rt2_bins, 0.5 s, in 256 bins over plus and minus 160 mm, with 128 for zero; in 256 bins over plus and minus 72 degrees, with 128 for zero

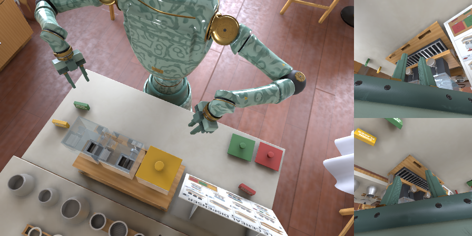R 394 -246 261, 22 35 -91, -86 52 -1, 50. L 395 263 259, 24 -34 -91, 82 57 0, 24. Base. Camera 793 292 1153, -42 -10 -90, -38 92 7

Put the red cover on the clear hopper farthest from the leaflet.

0 128 128 128 128 128 128 138 128 128 128 128 128 128 200 128 107 128
